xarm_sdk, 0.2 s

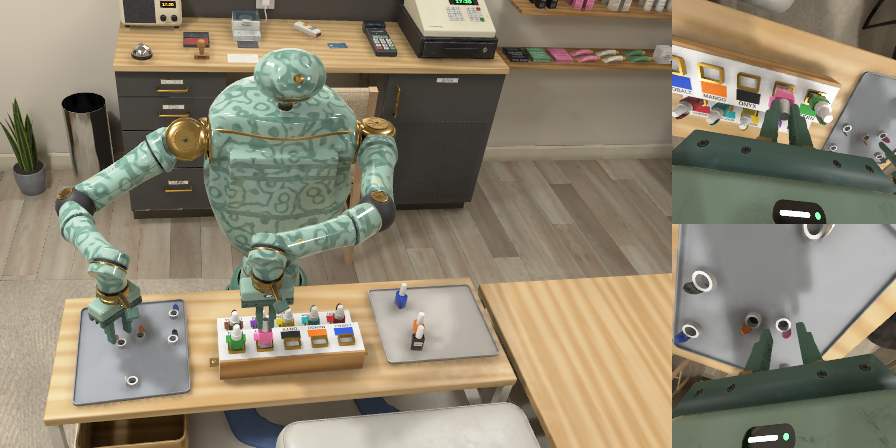R 447 -383 50, 1 -1 -100, 72 -70 1, 34. L 524 -54 145, 0 0 -100, 3 -100 0, 14. Base. Camera 1553 -163 1268, -76 18 -62, 15 98 9
right.set_servo_cartesian([447.0, -382.8, 50.5, 179.4, -0.2, 45.7])
right.set_gripper_position(262)
left.set_servo_cartesian([524.2, -53.8, 145.3, 179.9, -0.1, 1.9])
left.set_gripper_position(107)
base.move(0.0, 0.0, 0.0)

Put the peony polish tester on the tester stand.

right.set_servo_cartesian([448.0, -380.5, 37.0, 179.2, 0.0, 49.7])
left.set_servo_cartesian([524.0, -54.1, 139.8, 180.0, -0.1, 1.9])
left.set_gripper_position(0)
base.move(0.0, 0.1, 0.0)
